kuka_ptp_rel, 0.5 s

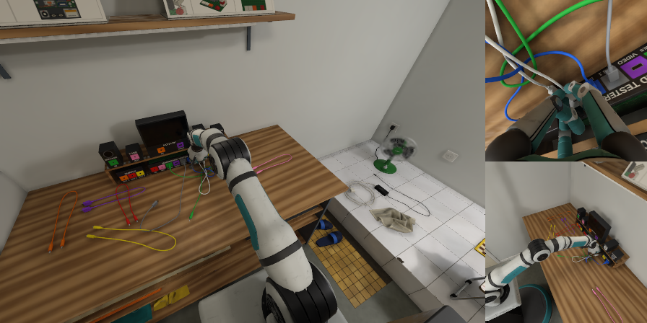R joints -5 61 58 -2 38 4, 859 60 41, 39 1 -92, 92 3 39, 28, tips 0 28 100, 9 -4 147, 14 12 151, -13 12 151, -8 -3 147. Torso joints 631. Base. Camera 19 153 783, 67 -30 -68, -41 -91 0

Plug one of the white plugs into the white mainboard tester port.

PTP_REL {A1 0.01, A2 0.41, A3 -0.86, A4 0.03, A5 0.45, A6 -0.04}
GRIP(11.6)
SET_index({index_x -2.8, index_y 3.1, index_z -1.7})
SET_ring({ring_x -0.8, ring_y 1.2, ring_z 0.7})
SET_little({little_x 2.1, little_y 3.5, little_z -1.2})
